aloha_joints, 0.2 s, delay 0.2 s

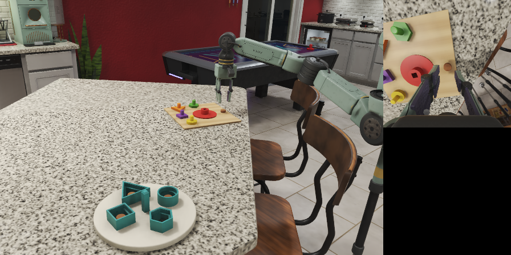R joints 72 107 -84 56 -79 104 -116, 698 -430 77, 0 0 -100, -98 -21 0, 34. Torso joints 619. Base. Camera 863 973 514, -2 -92 -38, -100 1 2
[1.250, 1.859, -1.466, 0.976, -1.382, 1.814, -2.017, 0.28, 0.619, 0.000, 0.000, 0.000]

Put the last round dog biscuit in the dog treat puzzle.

[1.267, 1.836, -1.473, 1.016, -1.389, 1.789, -2.000, 0.28, 0.619, 0.000, 0.000, 0.000]
